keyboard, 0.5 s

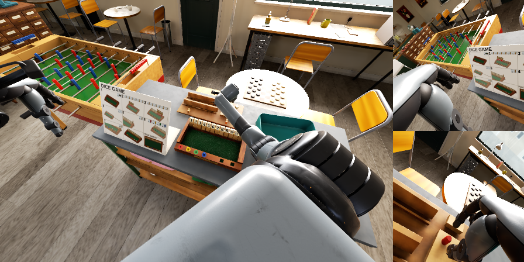R 200 637 680, 1 100 6, 43 -6 90, 18, tips 17 23 124, 26 70 125, 6 44 74, -13 40 66. L -363 270 244, 0 100 0, 56 0 -83, 96, tips 17 13 122, 29 -106 123, 6 -107 125, -18 -107 121. Base. Head -34 54. Camera 707, 0 81 59, 100 0 0

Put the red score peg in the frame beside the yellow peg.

R> f22 w1 x14 thumb 0 7 0 index -1 -9 0
